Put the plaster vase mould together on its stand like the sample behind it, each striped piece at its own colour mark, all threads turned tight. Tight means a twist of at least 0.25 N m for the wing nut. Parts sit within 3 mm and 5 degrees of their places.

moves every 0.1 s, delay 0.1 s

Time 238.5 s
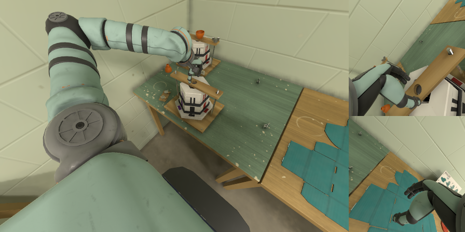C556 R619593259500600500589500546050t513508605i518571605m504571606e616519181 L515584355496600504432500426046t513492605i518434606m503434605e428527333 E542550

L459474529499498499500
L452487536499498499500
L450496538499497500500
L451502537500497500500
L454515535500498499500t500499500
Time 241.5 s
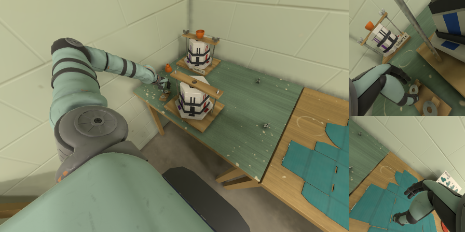C556 R619592259500600500589500546050t513508605i518571605m504571606e616519181 L476631387500600500441500419036t513485604i518437606m503436605e420539331 E542550

L500504498m500505500
L500505499t500496500i500506500m500505500
L500503499t500496500i500506500m500505500
L500501498t499496500i500506500m500505500
Lt499500500i500502500m500505500
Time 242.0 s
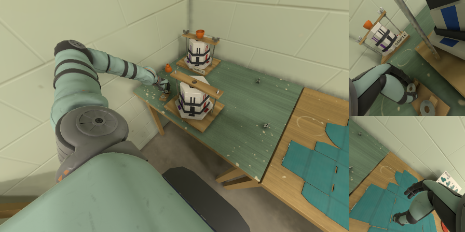C556 R619592259500600500589500546050t513508605i518571605m504571606e616519181 L476634387500600500441500419022t513480605i518446606m503443605e420541332 E542550

Lt500501500i500501499m500505500
L499499499m500505500
Lt500498500i500502500m500501500
Lt500493499i500504500
Lt500491498i500505499m500500499
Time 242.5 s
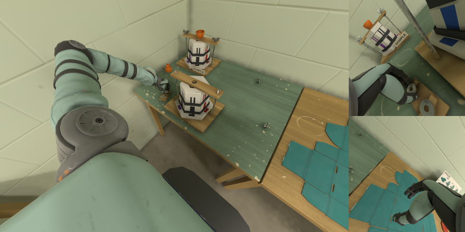C556 R619592259500600500589500546050t513508605i518571605m504571606e616519181 L475634387500600500441500419021t513481605i518447606m503448606e420541332 E542550

Lt501491498i500506498m500502499
Lm500503499
L500496499
L500486499t501494499i499505499m500502500
L500473498
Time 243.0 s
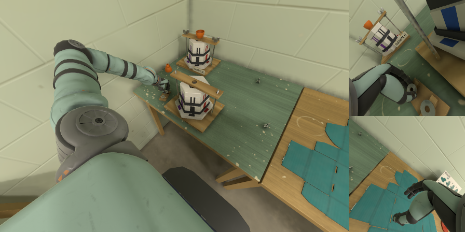C556 R619592259500600500589500546050t513508605i518571605m504571606e616519181 L475633387500600500441500419013t513475604i518451605m503449605e420540332 E542550

L500456499501501500500
L500443498500502500500t500501501i500500501m500502500
L500449497500502500500t500498501i500503501m500505500
L501474498
Lt500496500i500506500m500505500
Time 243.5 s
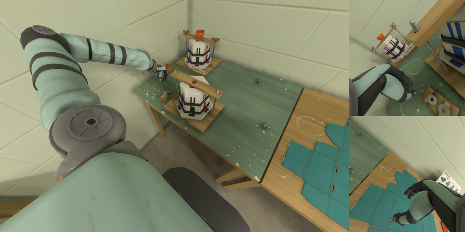C556 R619592259500600500589500546050t513508605i518571605m504571606e616519181 L476610387500600501439500420007t513473604i517453606m503453605e414530326 E542550

Lt500495500m500505500
hold
Lt499496500
Lt499495500
Lt500495500
